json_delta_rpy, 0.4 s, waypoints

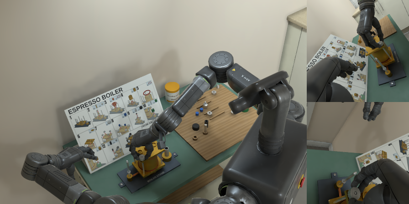R 475 -4 154, 3 2 -100, 89 46 3, 16, tips 15 32 124, 24 63 125, 6 63 125, -10 43 56, -22 42 51. L 596 194 209, -4 -28 -96, 10 95 -28, 96, tips 15 12 123, 21 -106 124, 4 -106 125, -13 -107 122, -28 -104 102. Base. Camera -147 727 1281, 45 -60 -66, -83 -56 -6

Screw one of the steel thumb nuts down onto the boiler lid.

{"right": {"position": {"x": 1.8, "y": 1.8, "z": -0.4}, "rotation": {"roll": -0.2, "pitch": -0.4, "yaw": -54.2}, "grip": 0.01, "thumb": {"thumb_x": 2.3, "thumb_y": 14.4, "thumb_z": -4.5}, "index": {"index_x": -1.7, "index_y": -8.1, "index_z": -2.3}, "middle": {"middle_x": -0.5, "middle_y": -7.4, "middle_z": -3.0}, "ring": {"ring_x": -0.4, "ring_y": -0.3, "ring_z": -0.1}, "little": {"little_x": 0.6, "little_y": -0.8, "little_z": 0.2}}, "left": {"position": {"x": 0.0, "y": 0.3, "z": -0.6}, "rotation": {"roll": -0.1, "pitch": 0.0, "yaw": 0.0}}, "base": {"forward": -0.1, "left": -0.1, "turn_left": 0.0}}
